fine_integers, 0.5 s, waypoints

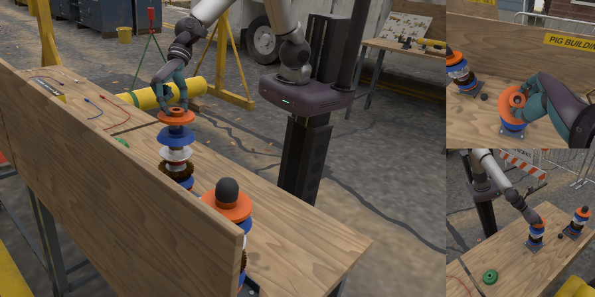R 636 166 296, -4 50 -87, 100 8 0, 22, tips 17 21 124, 18 69 126, 6 45 63, -10 43 56, -22 42 51. Base. Camera 1011 939 653, -50 -72 -48, -84 54 6
63607,16650,29565,-18450,-19929,-4867,2154,1703,2064,12435,1759,6949,12564,642,4488,6298,-984,4278,5552,-2204,4188,5057,0,0,0

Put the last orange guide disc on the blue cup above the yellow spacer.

63590,16700,26736,-18409,-19920,-4951,687,2002,4884,11623,1935,4245,11626,644,4496,6301,-1020,4266,5565,-2169,4189,5055,-17,-9,0
